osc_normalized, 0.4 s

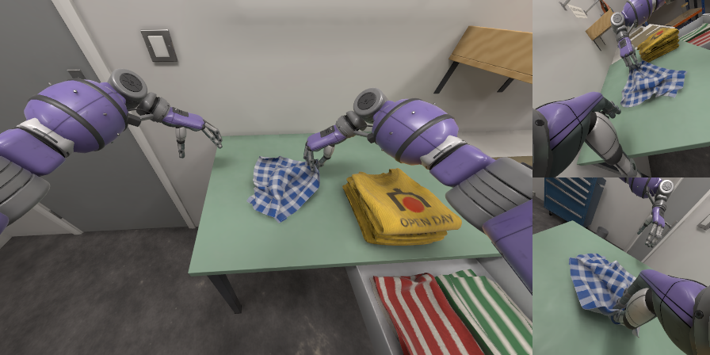R 619 -158 869, 0 0 -100, 13 99 0, 0, tips 16 40 124, 22 52 126, 3 50 126, -13 47 121. L 647 206 917, 2 -7 -100, -37 93 -8, 96, tips 15 12 123, 21 -106 124, 4 -106 125, -12 -107 121. Base. Head 0 45. Camera 186 0 1250, 71 0 -71, 0 -100 0

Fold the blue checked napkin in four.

[0.017, -0.080, -0.111, 0.008, 0.002, -0.016, 1.00, 0.000, 0.000, 0.000, 0.000, 0.000, 0.000, 0.000, 0.000, 0.000, 0.000, 0.000, 0.000, 0.000, 0.000, 0.000, 0.000, 0.000, 0.000, -1.00, 0.000, 0.000, 0.000, 0.000, 0.000, 0.000, 0.000, 0.000, 0.000, 0.000, 0.000, 0.000, 0.000, 0.000, 0.000, 0.000, 0.000]
